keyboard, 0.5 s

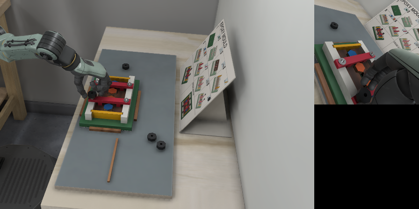R -182 787 1006, 1 100 0, 88 -1 48, 38, tips 19 28 148, 30 84 150, 8 85 150, -13 49 80. Base. Camera 892, 4 64 77, 100 -7 0

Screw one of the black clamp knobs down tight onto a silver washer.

> d20 r5 w33 q1
